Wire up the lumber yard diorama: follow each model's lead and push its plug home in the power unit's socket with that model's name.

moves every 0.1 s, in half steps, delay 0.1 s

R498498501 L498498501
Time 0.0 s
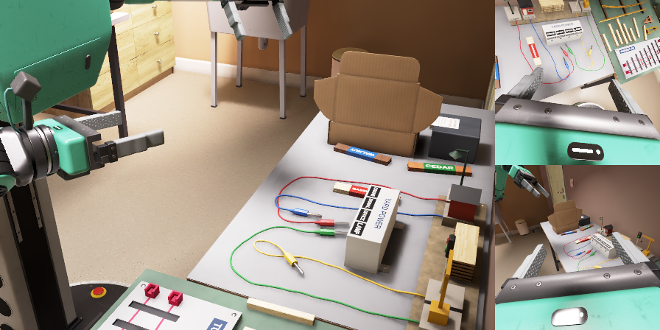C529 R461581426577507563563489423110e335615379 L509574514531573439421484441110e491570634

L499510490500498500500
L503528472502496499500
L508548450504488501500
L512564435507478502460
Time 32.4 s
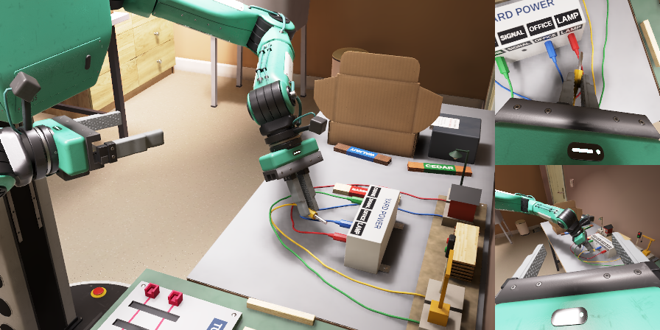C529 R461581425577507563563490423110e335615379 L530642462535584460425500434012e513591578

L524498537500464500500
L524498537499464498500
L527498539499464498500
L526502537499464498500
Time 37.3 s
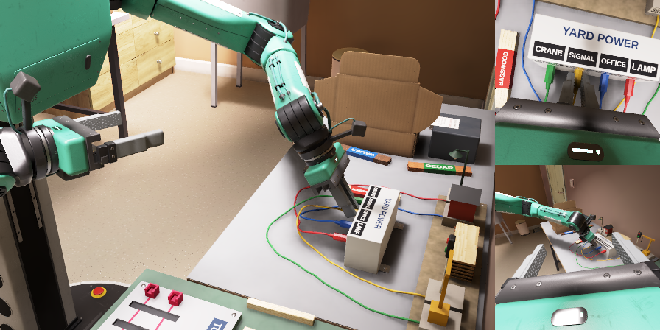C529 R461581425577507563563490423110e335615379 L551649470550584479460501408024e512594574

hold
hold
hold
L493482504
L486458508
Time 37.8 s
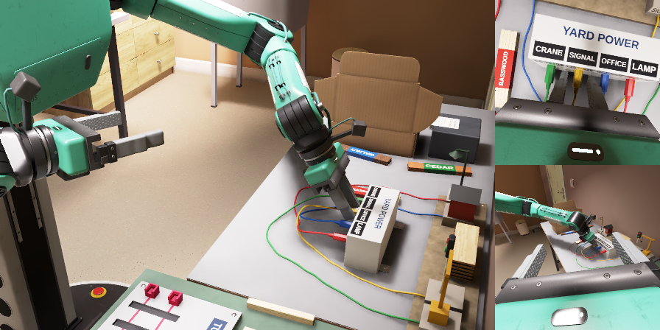C529 R461581425577507563563490423110e335615379 L551648470550584479460501408032e512594574

L474432513
L463420516
L456416520
L452424521
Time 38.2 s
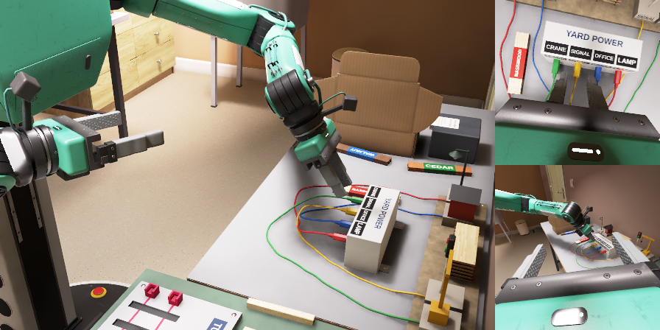C529 R461581425577507563563489423110e335615379 L544633473550584479460501408032e514589578

L457436519
L465452517
L478468510
hold
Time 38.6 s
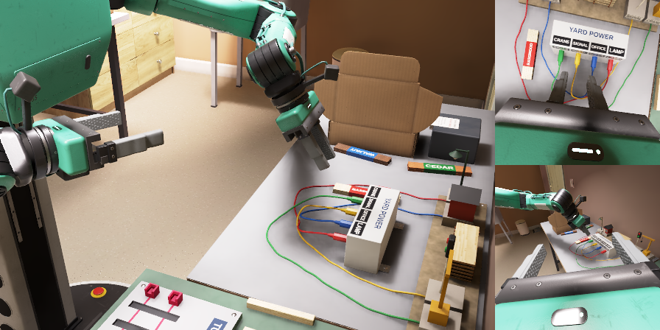C529 R461581426577507563563490423110e335615379 L537623476550584479460501408032e515585581

hold
hold
hold
hold
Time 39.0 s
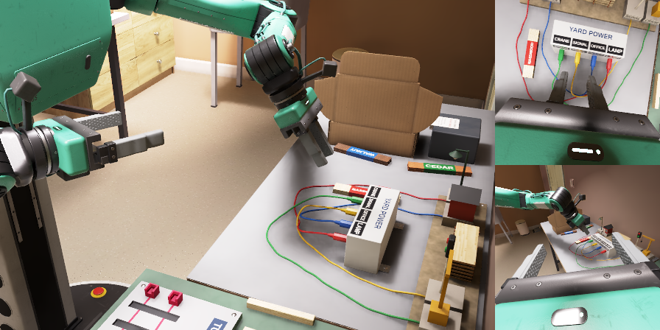C529 R461581425577507563563490423110e335615379 L537623476550584479460501408032e515585580

hold
L499498502
hold
hold
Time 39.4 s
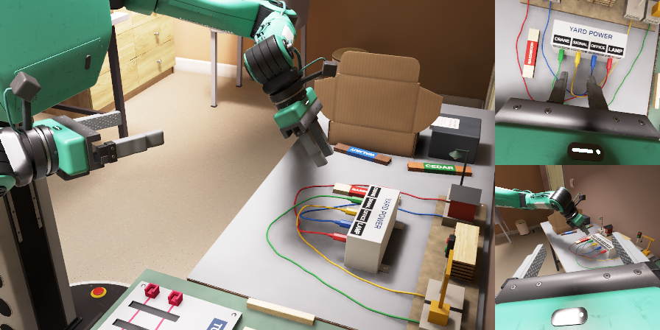C529 R461581425577507563563489423110e335615379 L536623476550584479460501408032e515585581

hold
hold
hold
hold
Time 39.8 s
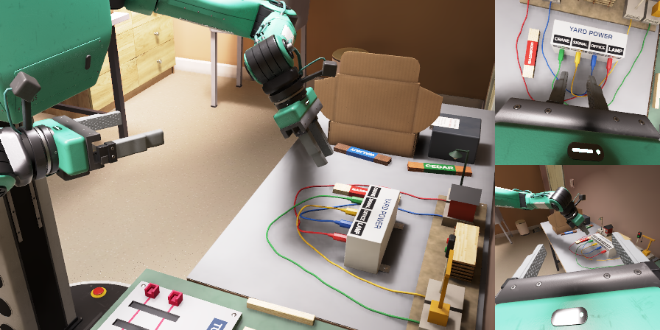C529 R461581425577507563563490423110e335615379 L536623476550584479460501408032e515585581

done
